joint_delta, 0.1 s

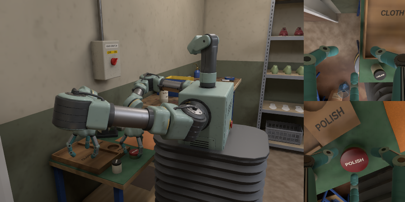R joints 96 10 -102 117 -118 93 52, 361 19 33, 0 0 -100, -89 -45 0, 72, tips 0 -44 146, 38 22 147, -38 22 147. L joints 114 51 -111 116 -112 92 -27, 470 249 119, 14 -1 -99, 44 -89 7, 71, tips 0 44 146, 38 -22 146, -38 -22 146. Torso joints 273. Base. Camera -142 917 571, 40 -88 -27, -91 -41 -1

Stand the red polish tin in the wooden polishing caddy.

R497500498501496498503501t500500500i500500500m500500500 L500500500500500500500501t500500500i500500500m499500500 B500500500
